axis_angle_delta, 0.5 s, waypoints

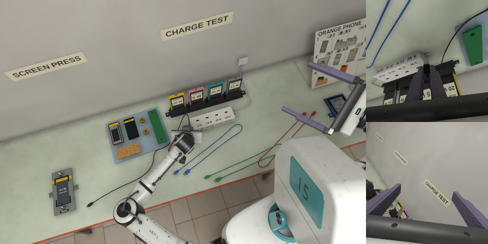R 347 -203 577, 88 46 -7, 45 -79 42, 128. L 578 53 107, 52 -29 -81, 49 87 0, 15. Base. Camera 105 225 1215, 42 -13 -90, -44 -90 -7

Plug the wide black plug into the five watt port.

right position: 0.0 0.0 0.0
left position: 3.7 -6.3 -1.6; rotation: -0.28 -0.74 0.60 29.7; gripper: 0.0
base: 0.0 0.0 0.0
